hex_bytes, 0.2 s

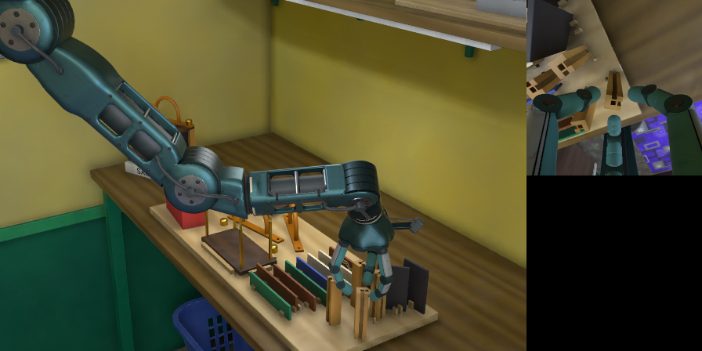R 179 684 1086, 0 100 0, -41 0 -91, 39, tips 0 -28 153, 24 14 152, -24 14 152. Base. Camera 813, 0 39 92, 100 1 0

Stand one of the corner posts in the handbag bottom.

7FD80189C800800800C6180083B8007DD7F17FE82A7ED7FF800800800
